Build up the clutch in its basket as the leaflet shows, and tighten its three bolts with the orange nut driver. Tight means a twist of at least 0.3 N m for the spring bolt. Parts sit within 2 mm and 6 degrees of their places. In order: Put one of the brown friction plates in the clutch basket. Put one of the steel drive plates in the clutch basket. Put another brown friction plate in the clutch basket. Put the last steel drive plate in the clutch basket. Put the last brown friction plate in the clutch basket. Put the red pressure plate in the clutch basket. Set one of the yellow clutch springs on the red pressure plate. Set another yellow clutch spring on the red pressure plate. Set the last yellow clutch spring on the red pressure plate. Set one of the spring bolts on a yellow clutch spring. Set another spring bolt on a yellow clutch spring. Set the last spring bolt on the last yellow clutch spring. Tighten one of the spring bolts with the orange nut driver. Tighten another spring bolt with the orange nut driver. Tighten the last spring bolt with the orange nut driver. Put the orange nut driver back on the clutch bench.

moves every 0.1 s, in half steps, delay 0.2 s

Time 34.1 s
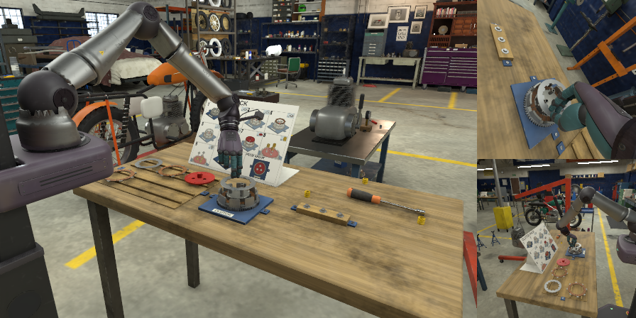C519 R498597496498600499512499401000t515540623i524552625m507555625r490543556l478542551e434484500

hold
R499502498
R499504498
R499508498499500502500
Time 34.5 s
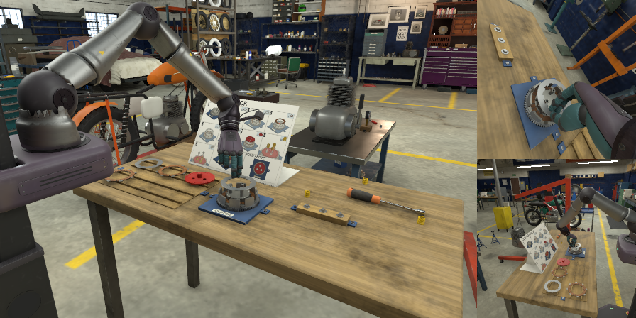C519 R498597496499600499511500401000t515540623i524552625m507555625r490543556l478542551e434484500

R499510498
R499512496
R501512496
R501512496
